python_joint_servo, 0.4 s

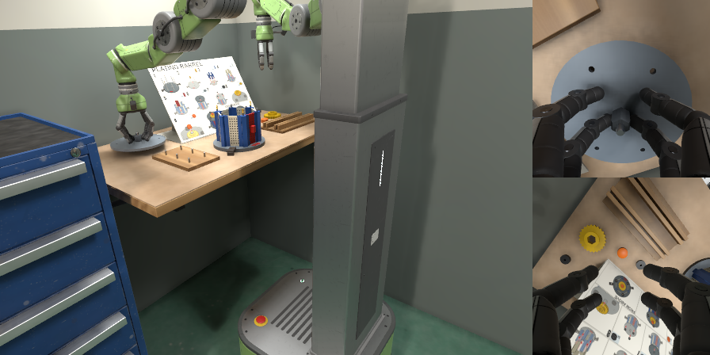R joints 21 -13 75 53 116 153 -40, 474 -351 1035, 0 0 -100, -70 71 0, 49, tips 18 -32 147, 18 32 147, -18 31 147, -18 -32 147. L joints -1 24 29 31 31 -100 -86, 605 191 850, 0 0 -100, 46 89 0, 38, tips 18 27 146, 18 -27 146, -18 -17 149, -18 16 149. Torso joints 818. Base. Camera -469 789 1179, 59 -70 -40, -77 -63 -4
right.servo_j([0.372, -0.230, 1.313, 0.920, 2.016, 2.668, -0.701])
right.gripper.move(0.049)
right.move_thumb(0.018, -0.032, 0.147)
right.move_index(0.018, 0.032, 0.147)
right.move_middle(-0.018, 0.031, 0.147)
right.move_ring(-0.018, -0.032, 0.147)
left.servo_j([-0.013, 0.414, 0.501, 0.537, 0.536, -1.741, -1.496])
left.gripper.move(0.038)
left.move_thumb(0.018, 0.027, 0.146)
left.move_index(0.018, -0.027, 0.146)
left.move_middle(-0.018, -0.017, 0.149)
left.move_ring(-0.018, 0.016, 0.149)
torso.move(0.818)
base.move(0.000, 0.000, 0.000)

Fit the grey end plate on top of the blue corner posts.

right.servo_j([0.372, -0.230, 1.312, 0.921, 2.017, 2.667, -0.701])
right.gripper.move(0.048)
right.move_thumb(0.018, -0.033, 0.147)
right.move_index(0.018, 0.033, 0.147)
right.move_middle(-0.018, 0.032, 0.147)
left.servo_j([-0.027, 0.226, 0.865, 0.613, 0.715, -2.097, -1.284])
left.move_middle(-0.018, -0.004, 0.145)
left.move_ring(-0.018, 0.003, 0.144)
